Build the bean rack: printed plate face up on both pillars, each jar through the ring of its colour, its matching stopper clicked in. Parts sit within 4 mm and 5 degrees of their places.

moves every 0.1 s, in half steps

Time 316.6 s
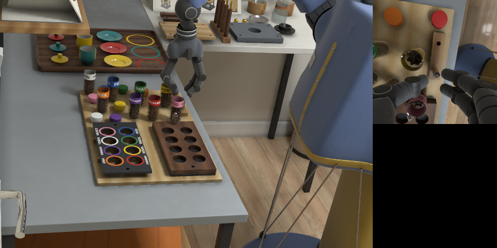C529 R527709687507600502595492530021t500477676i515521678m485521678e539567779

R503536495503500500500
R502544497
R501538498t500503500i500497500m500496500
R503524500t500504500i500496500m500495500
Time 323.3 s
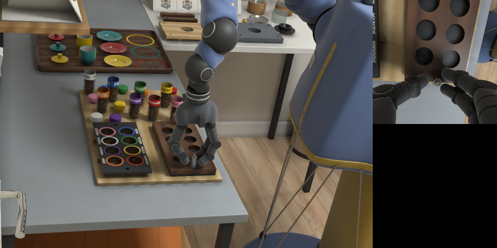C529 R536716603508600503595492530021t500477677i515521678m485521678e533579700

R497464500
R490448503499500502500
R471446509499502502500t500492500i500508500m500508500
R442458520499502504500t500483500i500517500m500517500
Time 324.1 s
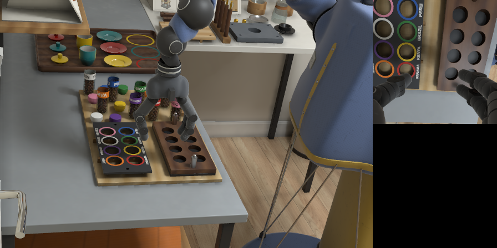C529 R513705611504600502596495528092t500442677i515556679m485556679e536572709

R412506531499502504500t500476500i500528500m500528500e485512514
R410512529499502504500t500481499i500520499m500520499e484516513
R416518528498502506500t500488499
R427526524498502506500t500493499
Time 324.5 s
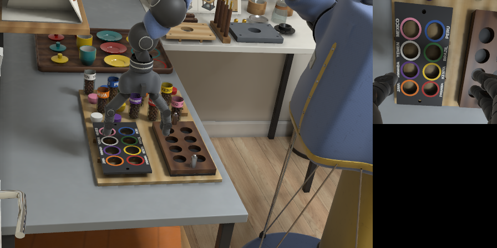C529 R494708618502600500596498527138t500419677i515580678m485580678e532575712

R443528518t500497500
R465528512499502504500t500499500i500501500
R484522506
hold
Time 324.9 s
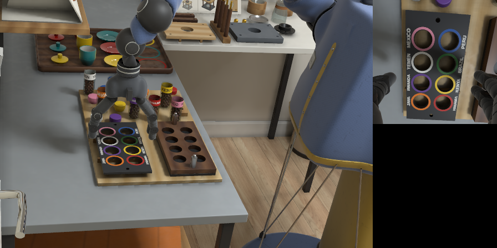C529 R487714620501600500597499526141t500417677i515581678m485580678e529580713

R501500498
hold
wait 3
R502498497
hold
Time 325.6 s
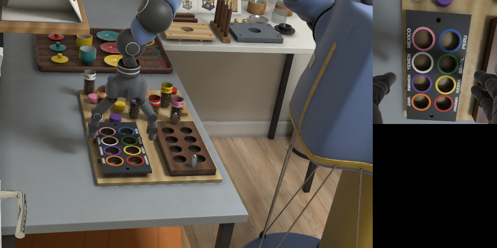C529 R487714620500600500597500526141t500417677i515581678m485580678e529580713

hold
hold
R503516500
R503536500
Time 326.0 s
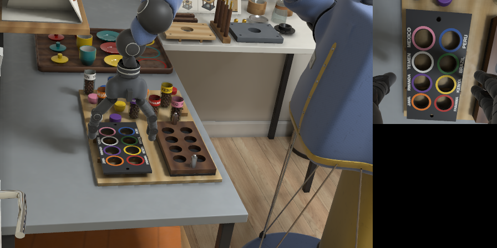C529 R487715620500600500597500526141t500417677i515581678m485580678e528580712

R501544498
R501538498t500505500i500495500m500495500e489524487
R503522500t500506500i500494500
R503510500i500494500m500495500
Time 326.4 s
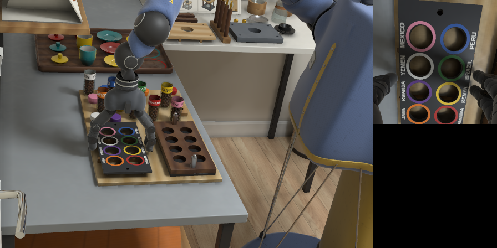C529 R487723620500600500597500526133t500421677i515577678m485577678e526585711

Ri500494500m500495500
Rt500501500i500494500m500495500
Rt500502500i500494500m500495500
Rt500503500i500500501m500495500
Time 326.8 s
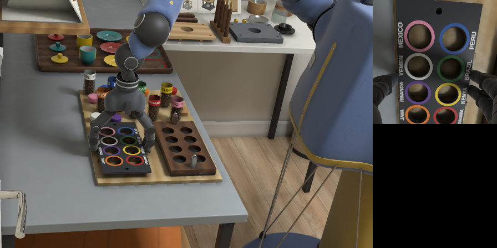C529 R487724620500600500597500526126t500423677i515572678m485572678e526585711

R503498500t500501500i500498500m500499500
Rt500508502i500492501m500494501
Rt500517503i500485502m500487502
Rt500523503i500483502m500483502
hold
Rt500524501i500482501m500482501
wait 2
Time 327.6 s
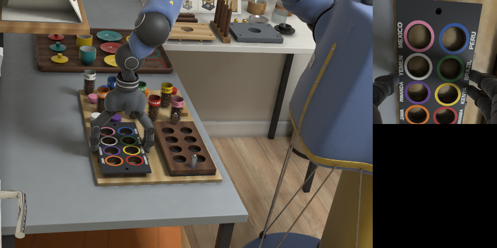C529 R487724620500600500597500526122t500425677i515570678m485569678e526585711

hold
R503482500
R509464501
R533450509
R560448516
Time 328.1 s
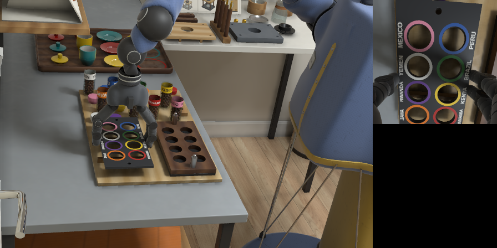C529 R489718621500600500597500526122t500425677i515570678m485570678e528581713

R585454522
R597462525e519460536
R603470527e518464533
R603476527e515472530
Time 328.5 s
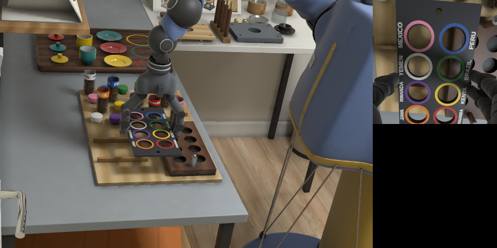C529 R506711625499600500597501526122t500425677i515570678m485570678e532572722

R601484528e510480527
R591488523
R572498517
R548504512
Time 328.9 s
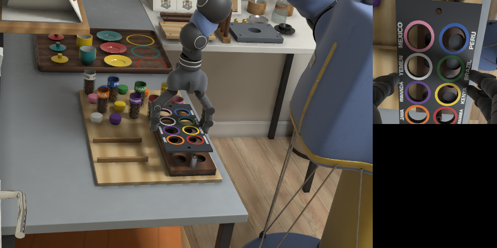C529 R527709631499600500597501526122t500425677i515570678m485570678e534568727

R524504505
hold
hold
hold
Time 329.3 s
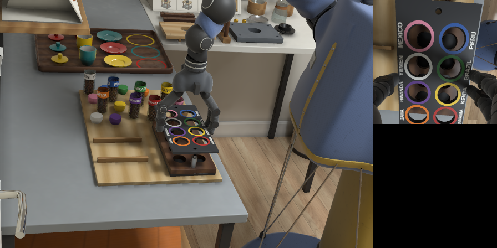C529 R530710632500600500597500526122t500425677i515570678m485570678e534568727

R504500498
R504504498
R504508498
R504508498
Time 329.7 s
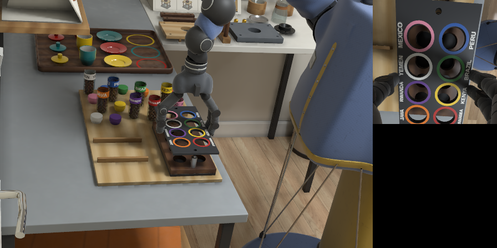C529 R531711632500600500597500526122t500425677i515570678m485570678e533569727

R504508498
R503508500
R501510498
R501510498
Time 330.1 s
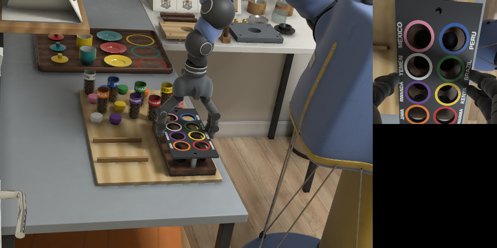C529 R531713632500600500597500526122t500425677i515570678m485569678e532571726

R501506498
R503502500
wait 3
Rt500514502i500489501m500489501
Rt500502500i500498500m500498500
Rt500499500i500501500m500501500
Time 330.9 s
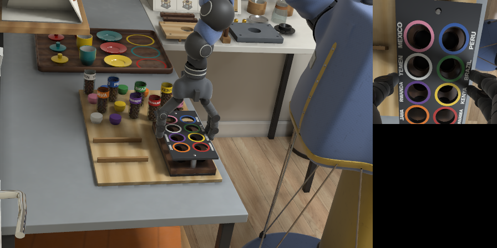C529 R531714632500600500597500526123t500424676i515570678m485570678e532571726

Rt500498500i500503500m500503500
Rt500497500i500504500m500504500
Rt500495500i500506500m500507500
Rt500494500i500508500m500508500
Rt500497500
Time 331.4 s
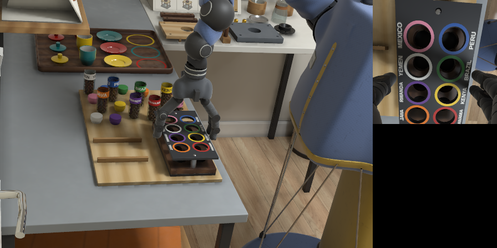C529 R531715632500600500597500526137t500418676i515577678m485577678e532571726

hold
hold
Rm500501500
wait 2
R502496497
R502492497
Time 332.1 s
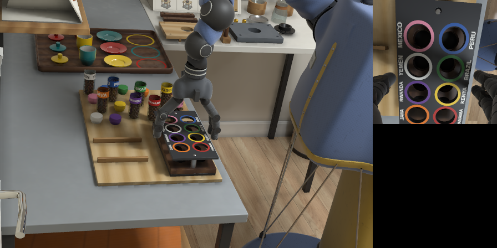C529 R531714631500600500597500526141t500417676i515581678m485581678e532571726

R501484498e510490500
R500472500502502501500t500508501i500494500m500493500
R498456503502508501500t500513501i500488500m500488500
R489448512501512498500t500512500i500488500m500488500
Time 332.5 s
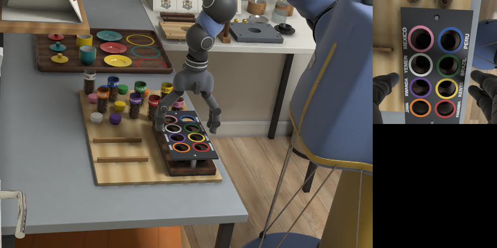C529 R530707632500600501598500522124t500426677i515573678m485573678e535568727

R473450527500514497500t500508500i500489500m500488500
R459454540501516498500i500488500m500488500
R451464548501518498500t500504500i500488500m500488500e504488552
R450472550501518498500t500505500i500488500m500488500
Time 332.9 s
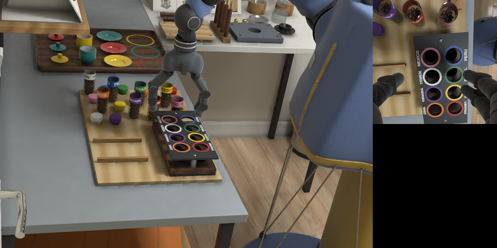C529 R521699641502600500599498510104t500433677i515559678m485559678e536564738

R448478552501518498500t500508500i500488500m500488500
R447480553501516498500t500509500i500488500m500488500
R446484555501516498500t500509500i500488500m500488500
R446488555501518498500t500509500i500488500m500488500e500502544
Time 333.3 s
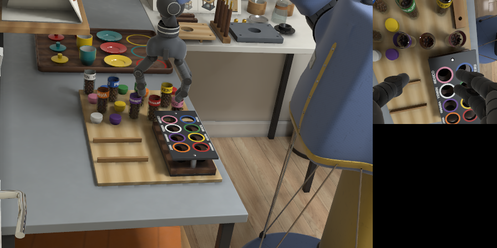C529 R510696653503600500600497498080t500443677i515545678m485545678e536565750

R447490553500518500500t500509500i500488500m500488500
R446492555502518501500t500509500i500488500m500488500
R446494555503518500500t500511500i500495500m500495500
R446496555501516498500t500512500i500495500m500495500
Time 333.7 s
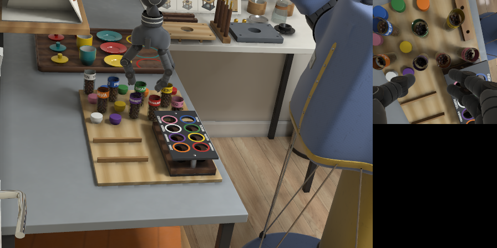C529 R498694665504600500599496485057t500454677i515534678m485534678e536566759

R445498557500516500500t500512500i500497500m500497500
R448502556500518500500i500499500m500499500e496512534
R446502555501518498500t500504499i500495499m500495499
R447504553501518498500t500502500i500499500m500499500
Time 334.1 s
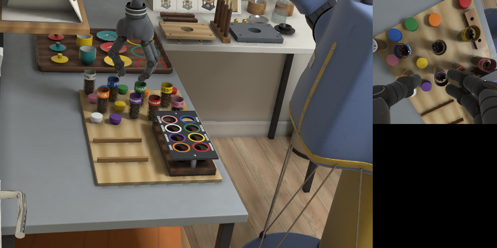C529 R487695677506600499596494473043t500464677i515530678m485530678e536568767

R447508553500518500500t500505499i500497499m500497499
R449512554502518501500t500512497i500493498m500493498
R452512550500518500500t500501500i500499500m500500501
R459512540500516500500t500499501i500503501m500503501e491518516
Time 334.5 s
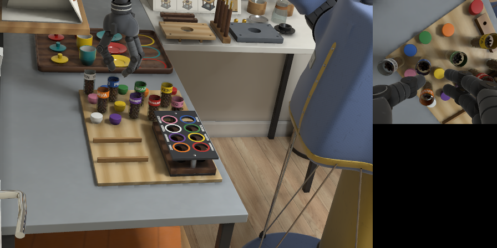C529 R476698689506600497591493460034t500470675i515527677m485527677e534572774

R468510531500512500500
R483506517502508501500
R493502510i500501500m500501500
hold
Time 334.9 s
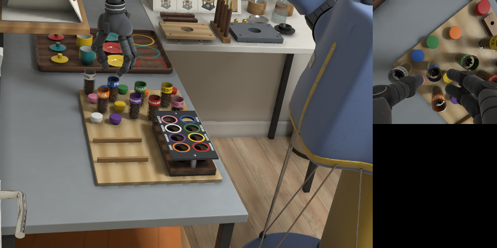C529 R472700693506600497589493456040t500468677i515531678m485531678e533574776

hold
hold
R502518497
R502536497
R501544498e473544510
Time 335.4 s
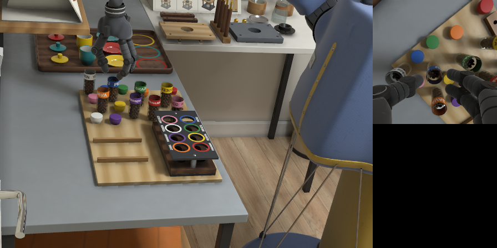C529 R472704692506600498589493456040t500468677i515530678m485531678e532576776

R501536498t500504500i500496500m500496500e470552518
R503524500t500512500i500488500m500488500
R504510498t500512500m500488500
R502500497t500503499i500498499m500498499
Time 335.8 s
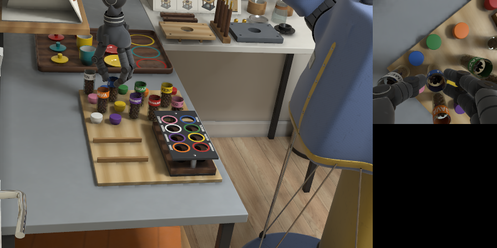C529 R472709693506600498589493456027t500474677i515524679m485524679e528583778

Rt500505497i500497498m500496498
Rt500511495i500493497m500493497
Rt500514495i500491497m500490497
Ri500491497
Rt500513496i500489497m500488497
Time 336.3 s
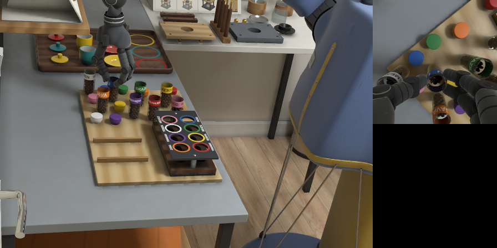C529 R472710692506600498589493456026t500476676i515524678m485525678e528583778

hold
hold
R504480498
R505458496
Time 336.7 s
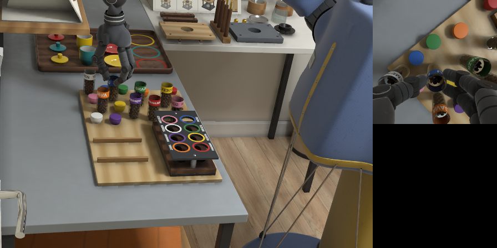C529 R472708692506600498589493456025t500475676i515523678m485524678e528582778

R514434490
R526420481
R546416469e527458493
R566420456e528458488
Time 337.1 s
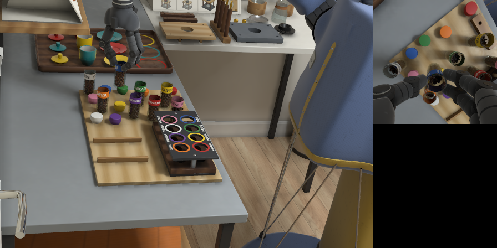C529 R479692688505600497589494456025t500475676i515523678m485524678e534575778

R580434446e524464487
R586448441e519470484
R589462438e511478481
R594472437e507486480
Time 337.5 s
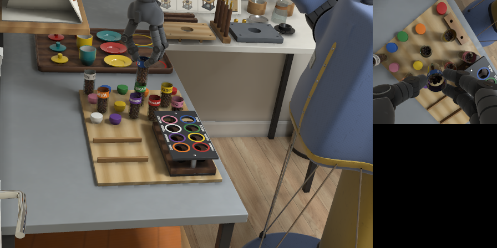C529 R497682676505600498589494456025t500475676i515523678m485524678e538567775

R595484435e501492478
R598494435e497496473
R596504434e490502469
R595514435e486506465
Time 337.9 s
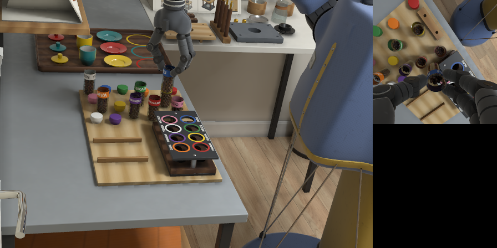C529 R516681662505600498589495456025t500475676i515523678m485524678e539565768

R588526442e481512464
R576532449e480516466
R559532461e479520470
R539524473e481518482
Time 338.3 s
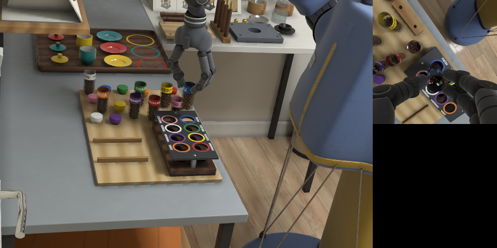C529 R530688653505600498589494456025t500475676i515523678m485524678e536567759

R520512485e487512493
R509504494498500499500e495506504
hold
hold
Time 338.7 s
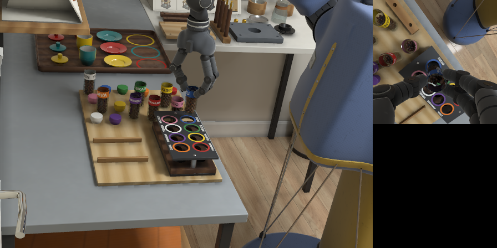C529 R532689652506600497589494456025t500475676i515523678m485524678e534568758

R501510498
R501524498
R501532498
R501532498
